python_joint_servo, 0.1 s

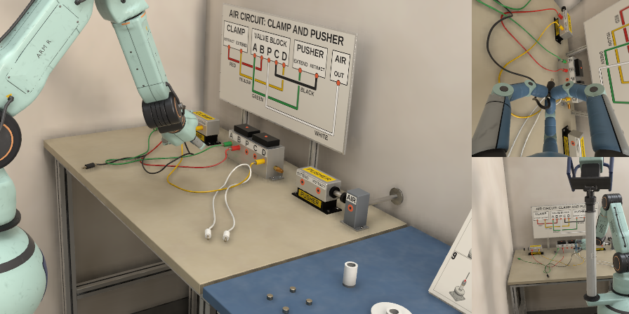R joints -6 26 125 -49 -42 79, 532 191 141, 62 59 -51, 78 -46 43, 8, tips 0 -13 131, 8 5 130, -12 7 132. Torso joints 278. Base. Camera -275 -1205 671, 53 78 -34, 83 -55 4
arm.servo_j([-0.107, 0.447, 2.175, -0.863, -0.738, 1.380])
arm.gripper.move(0.008)
arm.move_thumb(0.000, -0.013, 0.131)
arm.move_index(0.008, 0.005, 0.130)
arm.move_middle(-0.012, 0.007, 0.132)
torso.move(0.278)
base.move(0.000, 0.000, 0.000)

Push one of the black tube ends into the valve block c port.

arm.servo_j([-0.180, 0.457, 2.190, -0.540, -0.697, 1.241])
arm.gripper.move(0.000)
arm.move_thumb(0.000, -0.007, 0.127)
arm.move_index(0.003, 0.001, 0.125)
arm.move_middle(-0.006, 0.002, 0.128)
